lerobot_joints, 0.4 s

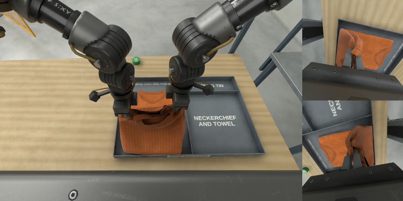R joints 114 6 -128 123 -48 4 110, 401 -94 250, -2 0 -100, -100 0 2, 7. L joints 109 7 -122 124 -54 4 111, 375 91 241, -8 0 -100, 100 -1 -8, 8. Torso joints 866. Base. Head 0 58. Camera 118 1 747, 53 0 -85, 0 -100 0
{"right_j1.pos": 114.1, "right_j2.pos": 5.5, "right_j3.pos": -128.0, "right_j4.pos": 122.6, "right_j5.pos": -47.9, "right_j6.pos": 4.5, "right_j7.pos": 110.3, "right_grip.pos": 6, "left_j1.pos": 108.9, "left_j2.pos": 7.1, "left_j3.pos": -122.2, "left_j4.pos": 124.1, "left_j5.pos": -53.7, "left_j6.pos": 4.3, "left_j7.pos": 111.2, "left_grip.pos": 8, "t1.pos": 865.7, "forward.pos": 0.0, "left.pos": 0.0, "turn_left.pos": 0.0, "pan.pos": -0.1, "tilt.pos": 58.0}

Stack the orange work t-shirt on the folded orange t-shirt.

{"right_j1.pos": 108.8, "right_j2.pos": 6.7, "right_j3.pos": -128.5, "right_j4.pos": 112.9, "right_j5.pos": -49.6, "right_j6.pos": 7.7, "right_j7.pos": 101.7, "right_grip.pos": 5, "left_j1.pos": 105.8, "left_j2.pos": 7.0, "left_j3.pos": -124.8, "left_j4.pos": 115.8, "left_j5.pos": -53.0, "left_j6.pos": 5.1, "left_j7.pos": 103.9, "left_grip.pos": 5, "t1.pos": 866.6, "forward.pos": 0.0, "left.pos": 0.0, "turn_left.pos": 0.0, "pan.pos": -0.1, "tilt.pos": 58.0}
